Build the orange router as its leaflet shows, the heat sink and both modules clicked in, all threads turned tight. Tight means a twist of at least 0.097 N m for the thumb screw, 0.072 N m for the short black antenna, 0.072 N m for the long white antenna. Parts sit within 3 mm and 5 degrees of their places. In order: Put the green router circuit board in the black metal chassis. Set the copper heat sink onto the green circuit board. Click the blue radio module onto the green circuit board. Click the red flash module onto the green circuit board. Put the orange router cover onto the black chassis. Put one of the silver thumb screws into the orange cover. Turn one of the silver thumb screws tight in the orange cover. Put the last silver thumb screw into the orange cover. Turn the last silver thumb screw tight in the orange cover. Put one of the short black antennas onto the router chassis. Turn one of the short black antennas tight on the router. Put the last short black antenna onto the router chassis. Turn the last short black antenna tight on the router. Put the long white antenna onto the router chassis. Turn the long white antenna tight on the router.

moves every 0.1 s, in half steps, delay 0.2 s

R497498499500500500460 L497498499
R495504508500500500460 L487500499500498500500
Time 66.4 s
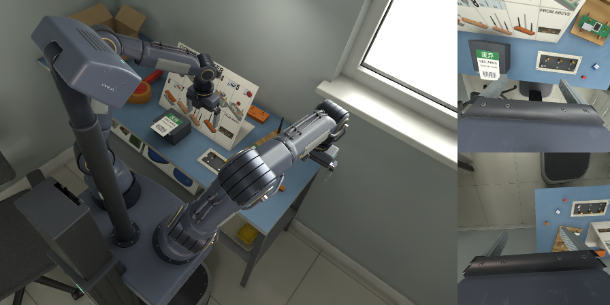C552 R577707394500600500419500559110e522639340 L495731465500600500581500441110e426643443

R490516521500502500460 L469500501500496500500
R481534544500504500500 L439500501500490500500
R472552571500508500460 L403500501500484500500
R467566588500508500464 L379500500500480500500
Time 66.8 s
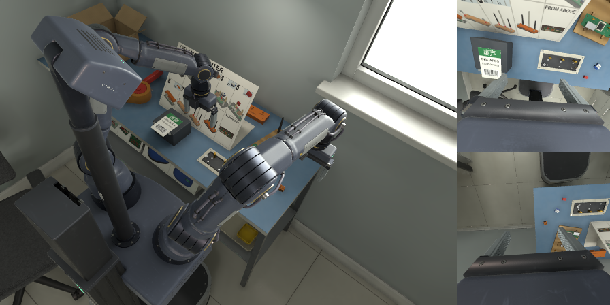C552 R576709398500600500420500560093e522639341 L491732465500600500582500443110e424642442

R463572598502508499500 L371500500500478500500
R461574599502510499500 L367500500500476500500
R461574599502510499500 L367502500500476500500
R465572597502510499500 L371502500501478502500
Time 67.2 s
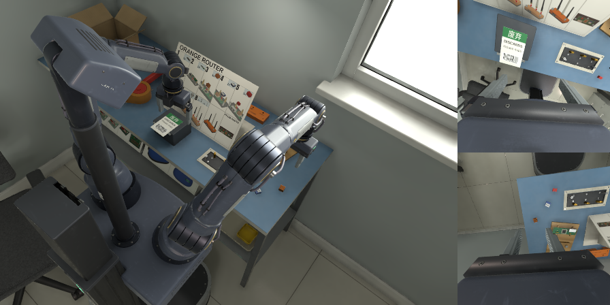C552 R569724417500600500424500565050e526640354 L466732466501600500590499456110e406639435

R466572598502508499500 L376500499499480503500
R465576601502510499500 L387500499498482501500
R464576602502510499500 L406500499498484501500
R464574599502510499500 L431500500499488503500
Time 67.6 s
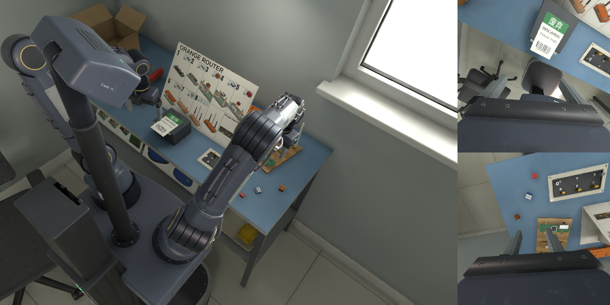C552 R562740438500600499428500570050e529646373 L439732466501600500596499471110e386640422

R466570595502508499500 L457500499501492502500
R470564583503508501500 L476500499
R477556567503506501500
R485542543502504499500
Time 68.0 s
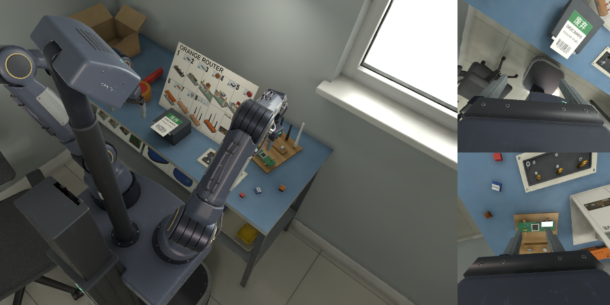C552 R555756460500600499433501575050e529657394 L426733467501600500598499479110e379641413

R492530522
R499516506
hold
hold
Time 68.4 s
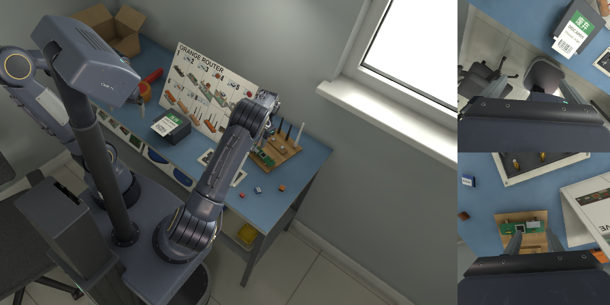C552 R552765468500600500435501576050e528665405 L425733467500600500598500479110e378641413

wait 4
L500496496
R501498497
hold
hold
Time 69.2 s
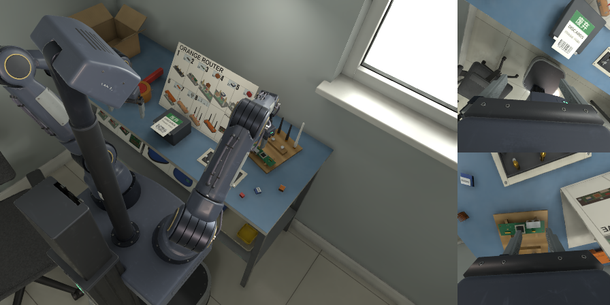C552 R552765468500600500435500576050e528666405 L425733467500600500598500479110e378641413

R499500498
R498510497
R498524497
R500536496
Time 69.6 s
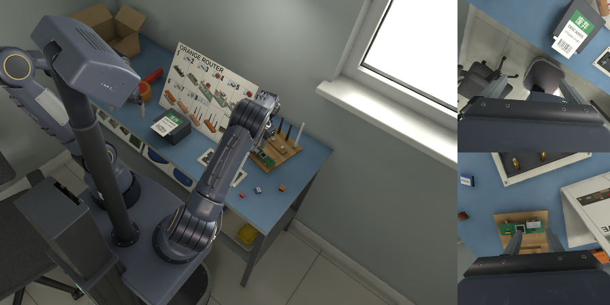C552 R552765468500600500435500576050e529666405 L425733467500600500598500479110e378641412

R500544496
R500538496
R501526497
R499512498
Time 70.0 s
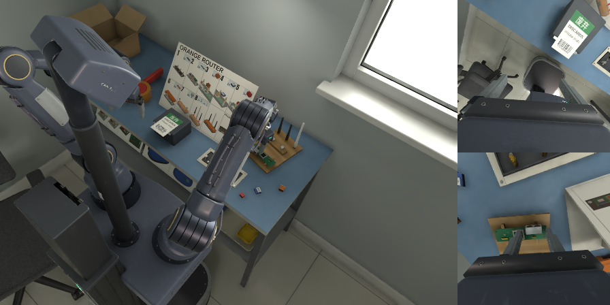C552 R552774467500600500435500576050e529669407 L425733467500600500598500479110e378641412

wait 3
R501498497500500500460
R501498497500500500460
R499498498500500500460
R499498498
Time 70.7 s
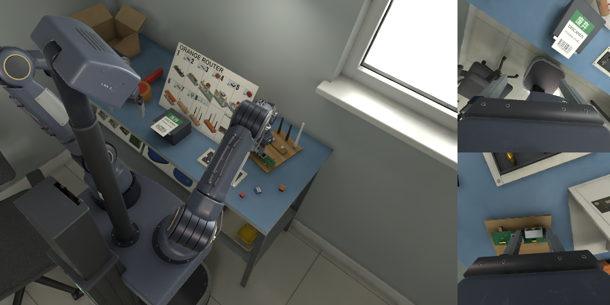C552 R552776467500600500435500576050e530670408 L425733467500600500598500479110e378641412

hold
R501498497500500500462
hold
hold
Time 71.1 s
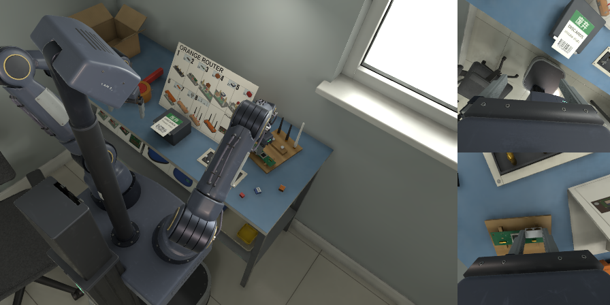C552 R552776467500600500435500576035e530670408 L425733467500600500598500479110e378641412

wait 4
R499488498
R499474498
R492462495
R482456490500498500500
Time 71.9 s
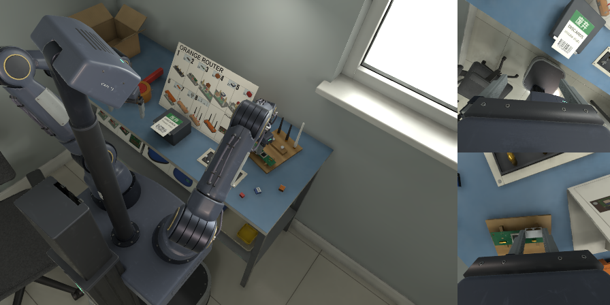C552 R552775467500600500435500576035e530670408 L425733467500600500598500479110e378641412

R449460476500494500500
R413468461500488500500
R390478452500484500500
R386488450498484501500
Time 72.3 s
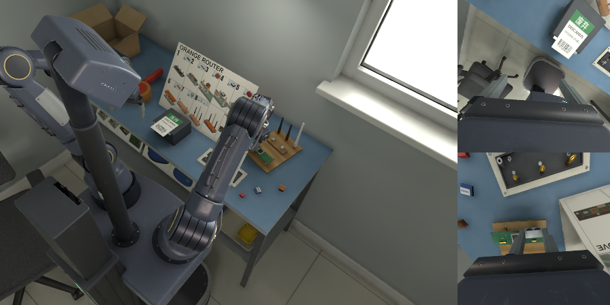C552 R544767464500600500433500574035e526663404 L425733467500600500598500479110e378641412

R385496448499486503500
R389498450501486502500
R412508459500488500500
R436520470498492501500
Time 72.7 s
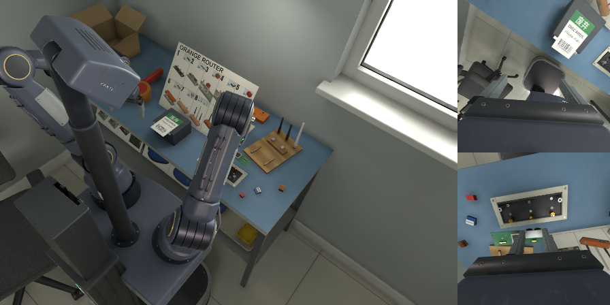C552 R519764454500600500425500566035e516653397 L425733467500600500598500479110e378641412

R465526482498496501500
R488522493
R499512498
R501504497
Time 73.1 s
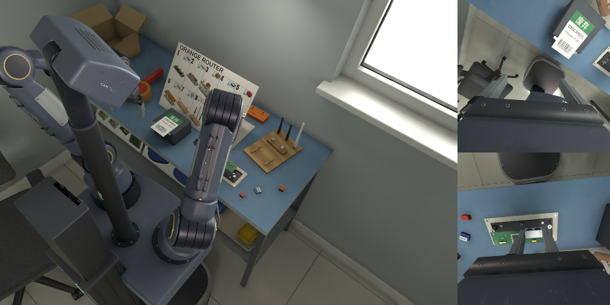C552 R508769449500600499422500562035e510651397 L425733467500600500598500479110e378641413

hold
hold
R501506497
R498514497
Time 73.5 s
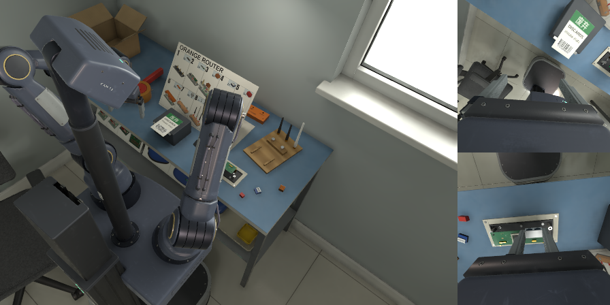C552 R508770449500600500422500562035e510652398 L425733467500600500598500479110e378641412

R498518497
R498518497
R501516497
R501514497
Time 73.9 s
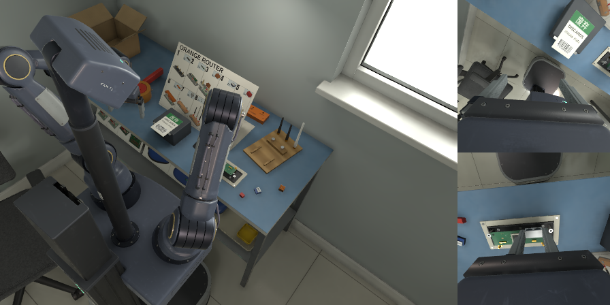C552 R507773449500600499422500562035e510653400 L425733467500600500598500479110e378641412

R501510497
hold
hold
hold
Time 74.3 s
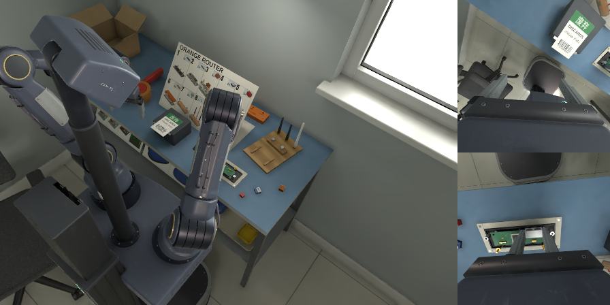C552 R507776448500600499422500562035e510654402 L425733467500600500598500479110e378641412

hold
R500500500
hold
R502504499
R501506497
R501508497
R501508497
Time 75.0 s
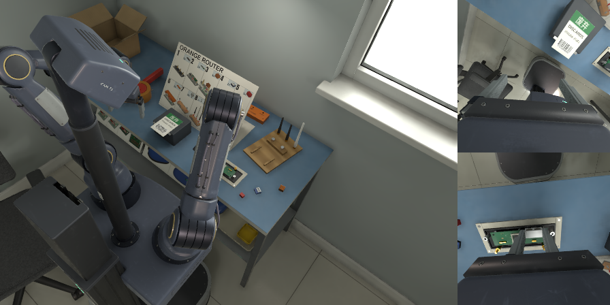C552 R507777449500600499422500562035e510655402 L425733467500600500598500479110e378641412

R501508497
R501506497
R501504497
hold
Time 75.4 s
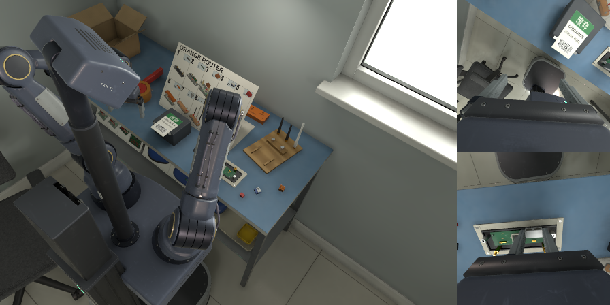C552 R507779448500600499422500562035e510656403 L425733467500600500598500479110e378641412

hold
R499500498501500502510
R499500498501500502506
hold
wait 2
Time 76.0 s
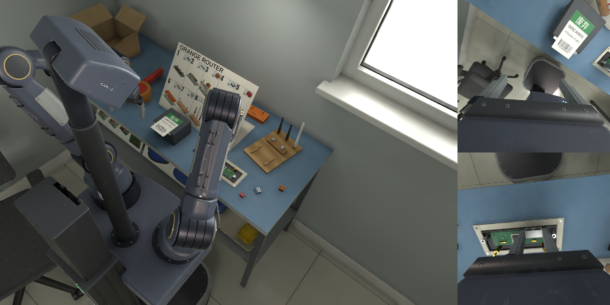C552 R508779448500600500422500562035e510656403 L425733467500600500598500479110e378641413

hold
R502498499
hold
hold
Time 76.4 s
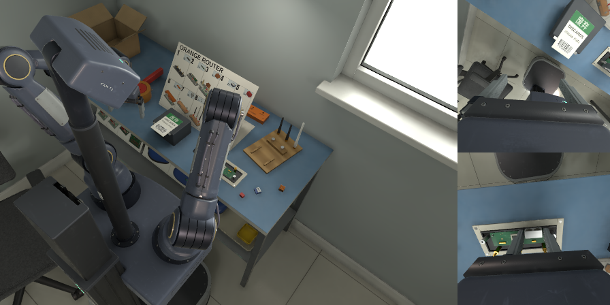C552 R507779448500600500422500562041e510656403 L425733467500600500598500479110e378641412

hold
R499484498
R502468496
R516452492500508500500
R536446486500520500495
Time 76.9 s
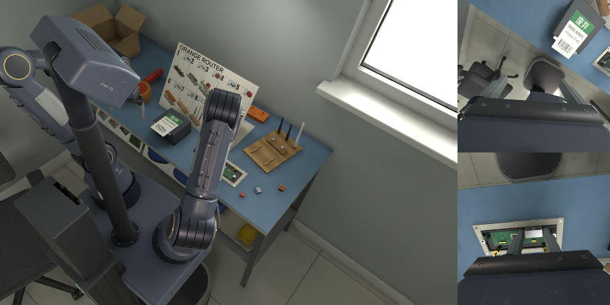C552 R508778449500600500422500562041e510656403 L425733467500600500598500479110e378641412

R569460474500540500500
R599476465500556500500
R612490459500562500500
R613496458499564498500
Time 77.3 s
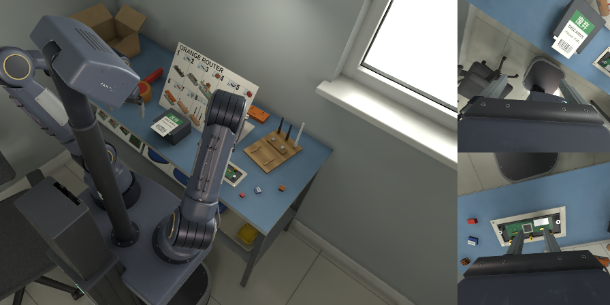C552 R516768446500600500432500574036e513650395 L425733467500600500598500479110e378641413

R614500459499566498500
R613498461500564500500
R614498459500564500500
R613498461500564500500
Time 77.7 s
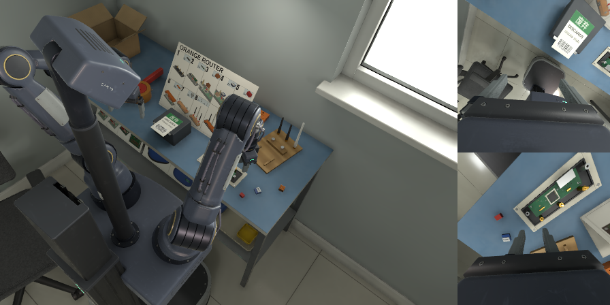C552 R540767438500600500474500596036e520649390 L425733467500600500598500479110e378641413

R607500462500560500500
R602500463499558498500
R586502471501548497500
R564506478502536499500
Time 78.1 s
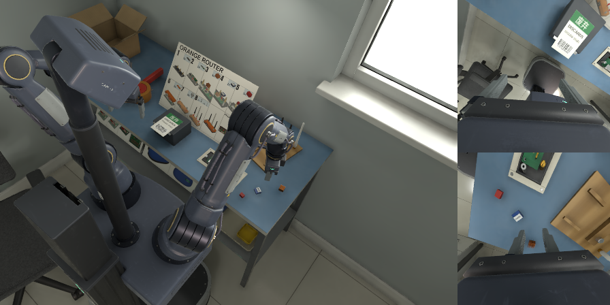C552 R563767429499600500520500598036e528652388 L425732467500600500598500479110e378641412

R536512486500520500500
R516514492500510500500
R503510498
hold
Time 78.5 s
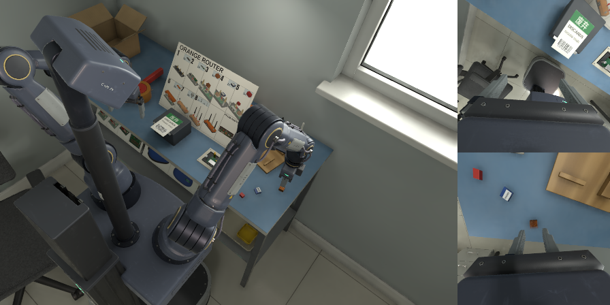C552 R578769424499600500547500588036e534656389 L425732466500600500598500479110e378641412

hold
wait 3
R497498499
hold
hold
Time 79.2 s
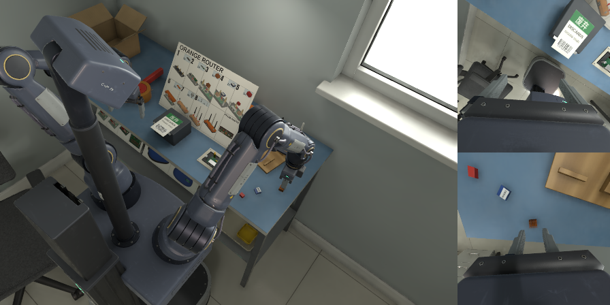C552 R579770424500600500548500588036e535656389 L425732467500600500598500479110e378641412

hold
R499512498
R499526498
R498538497
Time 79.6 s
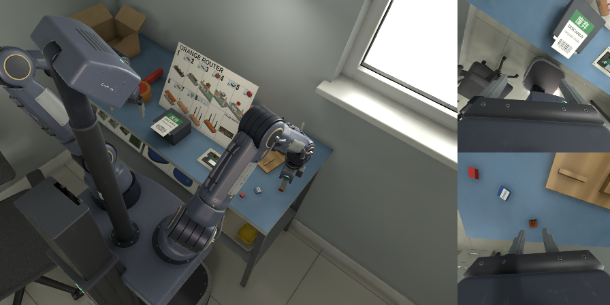C552 R578770424500600500548500588036e535656389 L425732467500600500598500479110e378641412

R500542496
R501536497
R499524498
R499510498
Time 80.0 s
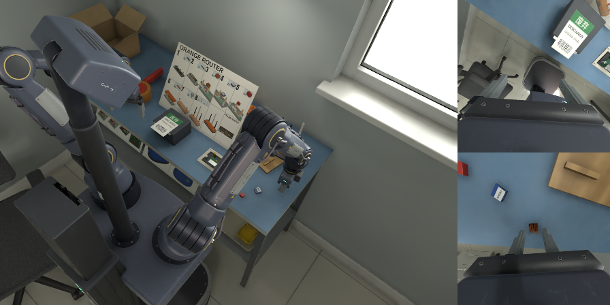C552 R578779424500600500548500588036e537660392 L425732467500600500598500479110e378641412

R499502498
hold
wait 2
R501500497499500498464
hold
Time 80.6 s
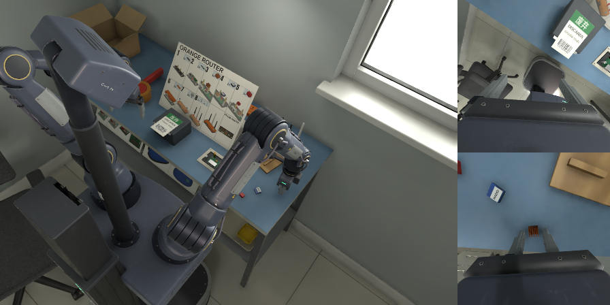C552 R578781424500600500548500588036e538662393 L425732467500600500598500479110e378641412

hold
hold
hold
hold
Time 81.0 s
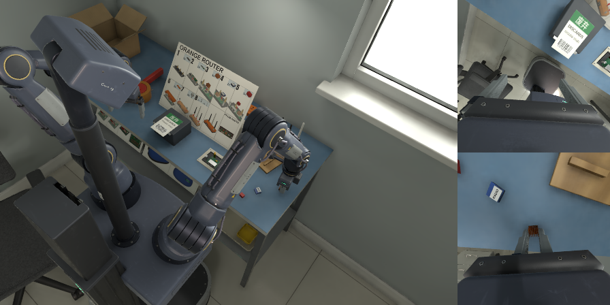C552 R578781424500600500548500588019e538662394 L425732467500600500598500479110e378641412

R500498500
hold
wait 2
R499482498
R494464499500496500500
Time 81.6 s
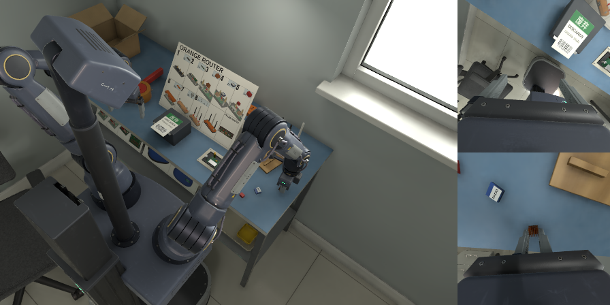C552 R578781424500600500548500588019e538662394 L425732467500600500598500479110e378641412

R477444505500484500500
R453436516500470500500
R420448528500450500500
R397472536500434500500
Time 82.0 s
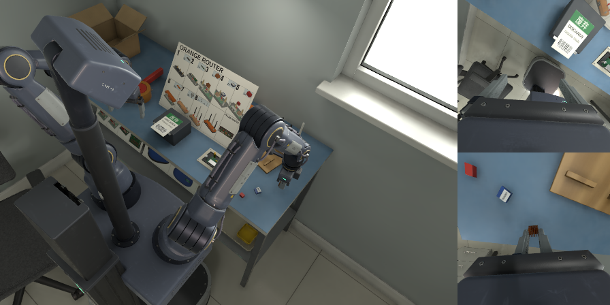C552 R575772425500600500541500591019e535658391 L425732466500600500598500479110e378641412

R383486540500424500500
R381490541498422501500
R384492542498424501500
R384494542501424502500
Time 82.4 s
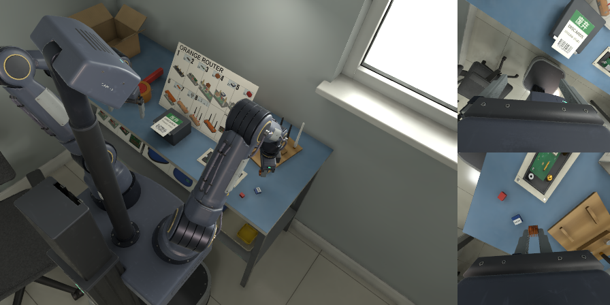C552 R553767433501600500492500600019e526651388 L425733467500600500598500479110e378641412

R386500538501426502500
R394506535500430500500
R414520529500444500500
R441532519501462502500
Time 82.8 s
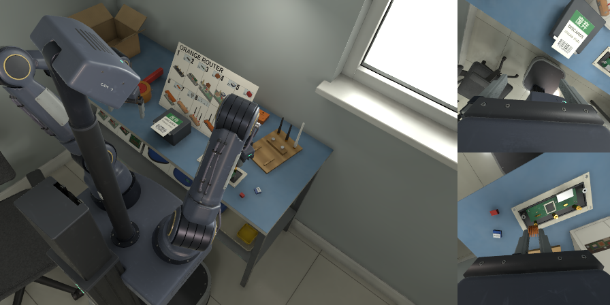C552 R529766442500600500439500580019e519649390 L425732467500600500598500479110e378641413

R470536510501480502500
R489532502
R499524498
R501516497500500500500
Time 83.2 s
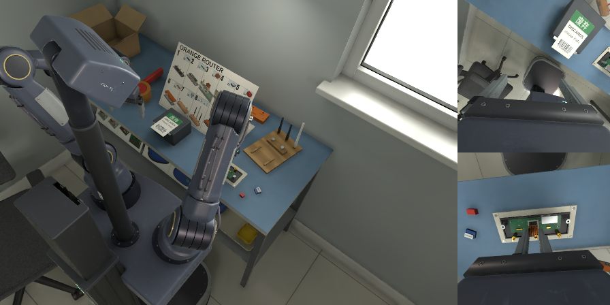C552 R518773446500600500422500562019e515652397 L425733467500600500598500479110e378641413

R501508497
hold
hold
hold
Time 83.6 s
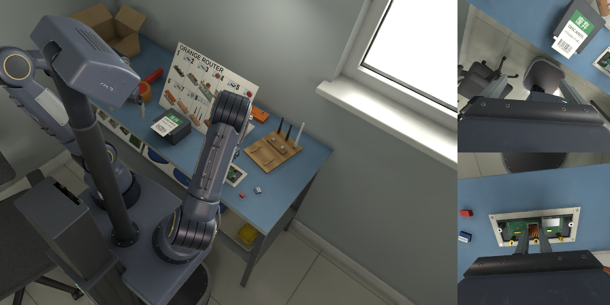C552 R518776446500600500422500562019e515655400 L425733467500600500598500479110e378641412

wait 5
R501500497
R502502496
R502504496
R501508497
R499510498
R500508500
hold
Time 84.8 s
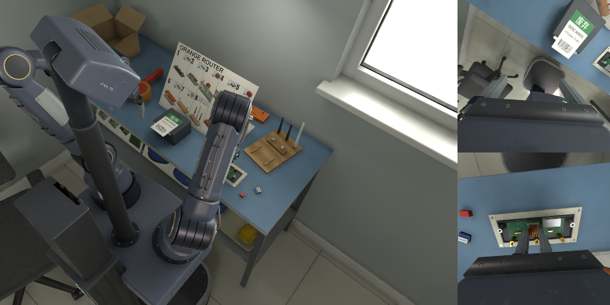C552 R518777446500600500422500562019e515655400 L425733467500600500598500479110e378641412

hold
R501506497
R501512497
R501516497
R501518497
